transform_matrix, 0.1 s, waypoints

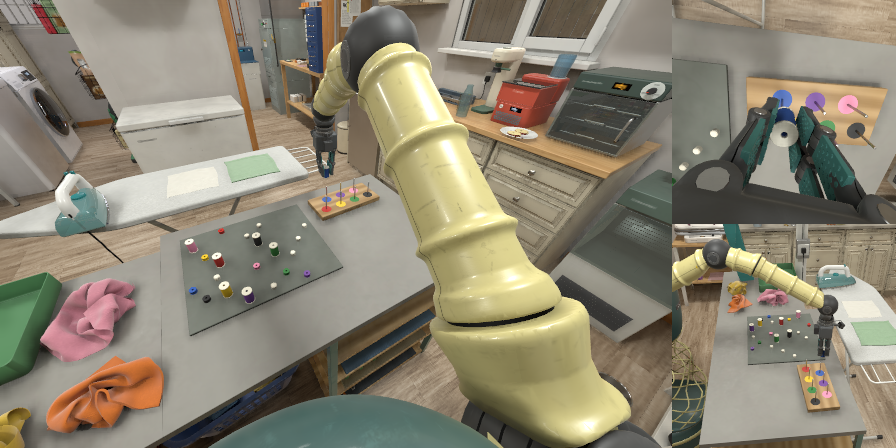R 958 -316 166, 0 0 -100, -5 -100 0, 23. Base. Camera 129 -32 626, 71 -28 -65, -37 -93 0
matrix: 0.999 -0.047 0.004 0.958 -0.047 -0.999 -0.002 -0.316 0.004 0.001 -1.000 0.166; gripper: 0.023
base: 0.000 0.000 0.000

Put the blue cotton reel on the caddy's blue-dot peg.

matrix: 0.999 -0.047 0.006 0.954 -0.047 -0.999 -0.005 -0.314 0.006 0.005 -1.000 0.143; gripper: 0.001
